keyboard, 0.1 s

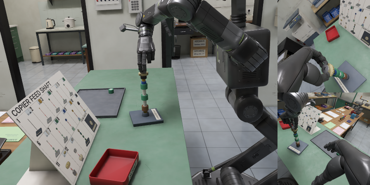R 106 202 1388, 13 91 -40, -95 0 -32, 96, tips 15 -12 123, 21 106 124, 4 106 125, -13 107 122, -28 104 102. L 2 294 1075, 0 100 0, 6 0 100, 21, tips 15 -29 124, 24 -65 125, 6 -65 126, -10 -43 56, -22 -42 51. Base. Camera 540, -2 35 94, 100 6 0

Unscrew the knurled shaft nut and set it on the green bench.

L> z6 thumb 0 1 0 index 1 -1 0 middle 0 -1 0
